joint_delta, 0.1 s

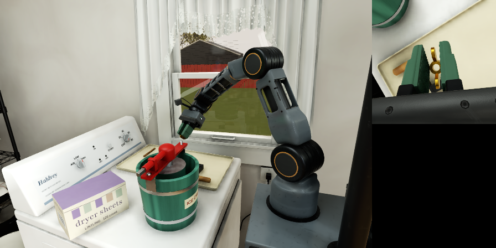R joints 34 20 102 47 72 60, 509 -127 190, 30 63 -71, 91 -42 0, 17. Torso joints 548. Base. Camera 138 698 525, 38 -87 -31, -92 -39 -4

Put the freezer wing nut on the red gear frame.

R458427529492540528483
